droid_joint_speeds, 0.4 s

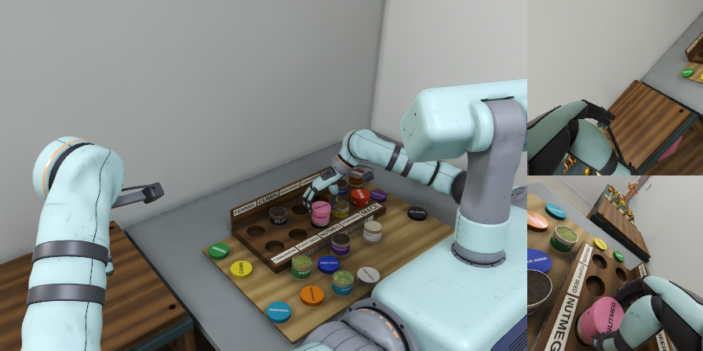R joints 50 50 -29 90 107 -87 -5, 546 -202 93, 0 0 -100, 45 89 1, 46, tips 12 11 104, 18 70 105, 3 70 105. L joints -4 100 52 109 135 -112 63, 374 419 384, 0 0 -100, -100 0 0, 81, tips 13 10 103, 18 -89 104, 3 -90 105. Torso joints 256. Base. Camera -175 517 810, 69 -50 -52, -60 -80 -2

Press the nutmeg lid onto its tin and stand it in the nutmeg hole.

[0.00, -0.02, -0.01, -0.03, -0.03, 0.01, -0.01, 0.61, 0.000, 0.000, 0.000, 0.000, 0.000, 0.000, 0.000, 0.000, 0.000, 0.00, 0.00, 0.00, 0.00, 0.00, 0.00, 0.00, 0.00, 0.000, 0.000, 0.000, 0.000, 0.000, 0.000, 0.000, 0.000, 0.000, 0.000, 0.000, 0.000, 0.000]
